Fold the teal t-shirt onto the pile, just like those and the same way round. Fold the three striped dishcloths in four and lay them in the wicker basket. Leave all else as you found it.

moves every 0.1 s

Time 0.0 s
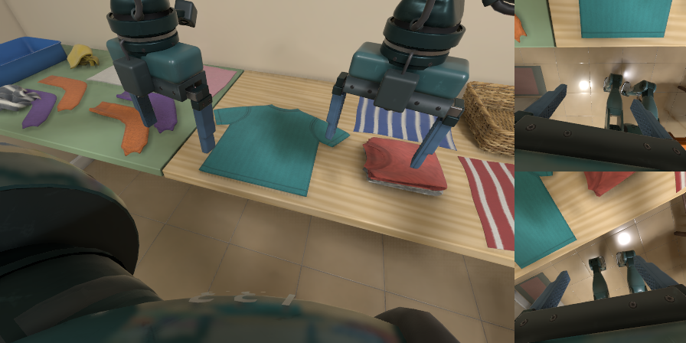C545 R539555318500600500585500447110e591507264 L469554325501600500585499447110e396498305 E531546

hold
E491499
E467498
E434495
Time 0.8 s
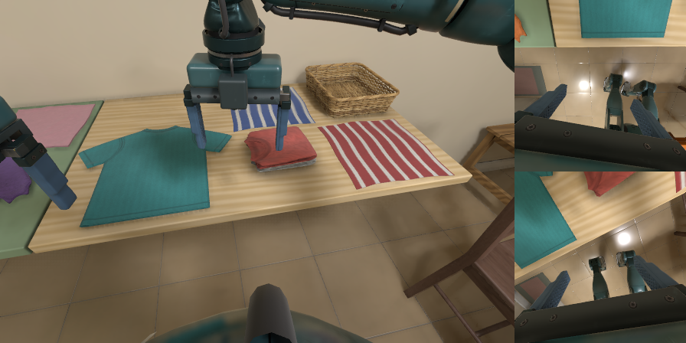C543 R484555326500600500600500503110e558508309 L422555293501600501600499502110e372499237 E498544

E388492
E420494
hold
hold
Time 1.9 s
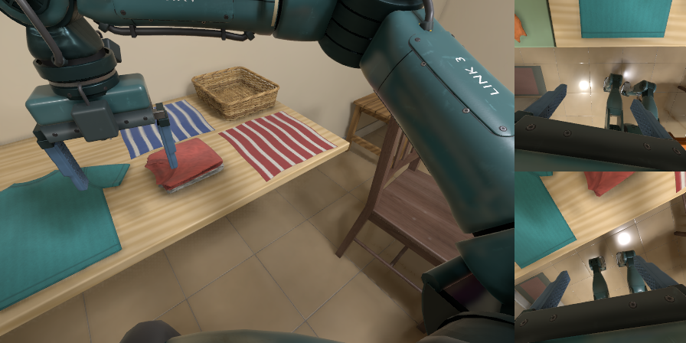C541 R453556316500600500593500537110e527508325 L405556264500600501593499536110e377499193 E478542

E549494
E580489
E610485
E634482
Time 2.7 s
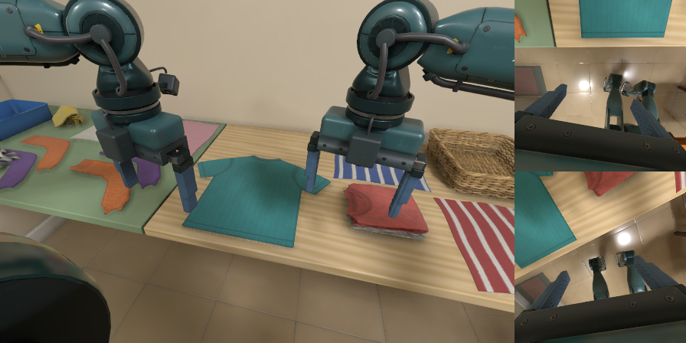C534 R540559315500600500584500446110e591511260 L470558323501600500584499446110e397502304 E532535

E639481
E615485
E585489
E552493
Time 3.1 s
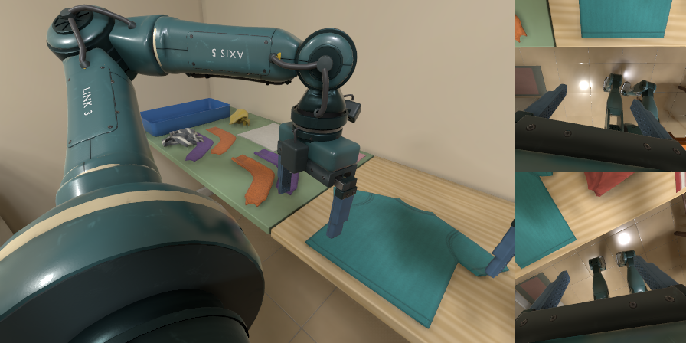C530 R576560284500600500549500413110e595512211 L518560324501600500548499412110e445503342 E561531

hold
hold
hold
hold
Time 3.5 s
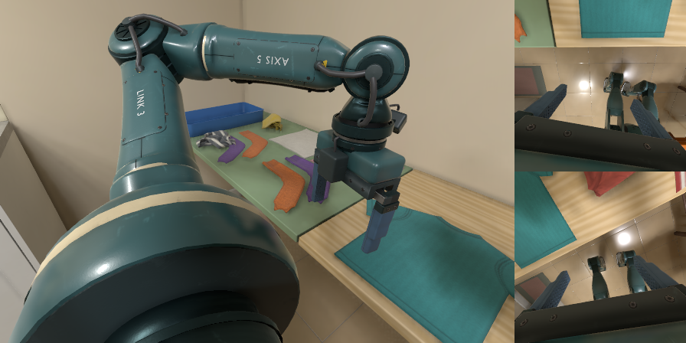C529 R583560273500600500537500407110e592512198 L530560320501600500536499407110e460504348 E568530

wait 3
B503503502
B507508506
B513514512
B519520516
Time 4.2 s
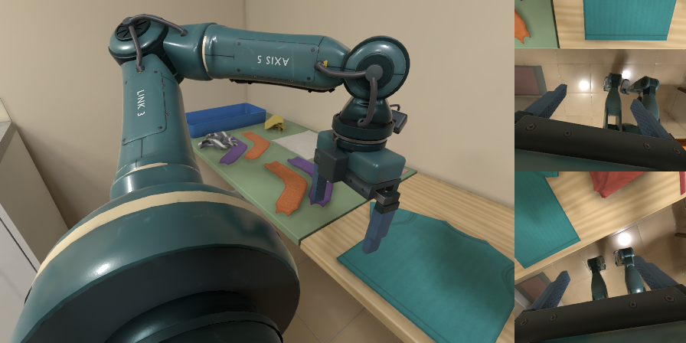C529 R583560273500600500537500407110e592513198 L531560320501600500536499407110e460504348 E568530

B524526520
B527531523
B530534527
B532535528
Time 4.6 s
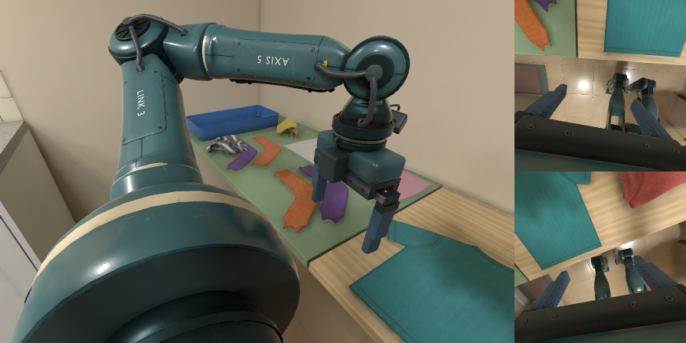C529 R583560273500600500537500407110e592512198 L531560320501600500536499407110e460504348 E568530

B533536529
B533537529
B532536528
B529533525
